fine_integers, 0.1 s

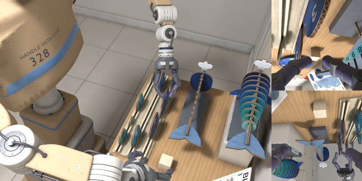R 543 -160 209, 11 74 -67, -99 15 0, 89, tips 0 -53 146, 0 53 146. L 464 174 146, 29 -58 -77, 90 43 1, 15, tips 0 16 146, 0 -15 147. Base. Camera 678 -601 1007, -28 63 -73, 91 41 0
54285,-15980,20854,-15708,18353,7048,8945,0,-5336,14578,0,5269,14633,46382,17441,14607,13411,21140,-4734,1472,0,1606,14585,0,-1526,14672,0,0,0

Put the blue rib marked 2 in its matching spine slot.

54263,-15954,20858,-15705,18376,7042,8934,0,-5351,14577,0,5298,14631,45889,15652,14262,15074,20155,-5533,1475,0,1607,14581,0,-1533,14668,1,13,-1
